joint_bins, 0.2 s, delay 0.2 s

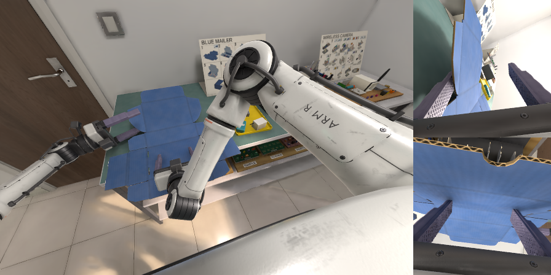R joints 99 -10 -136 114 -150 91 -34, 477 2 872, 89 1 -46, -1 100 0, 110. L joints 53 38 -66 57 -11 54 -37, 634 113 947, 37 -93 1, -28 -10 96, 97. Torso joints 359. Base. Head -17 49. Camera 143 -23 1326, 63 -20 -75, -30 -95 0

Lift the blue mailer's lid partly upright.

128 128 128 128 128 128 128 218 129 119 134 108 125 156 102 149 128 128 128 128 128 128
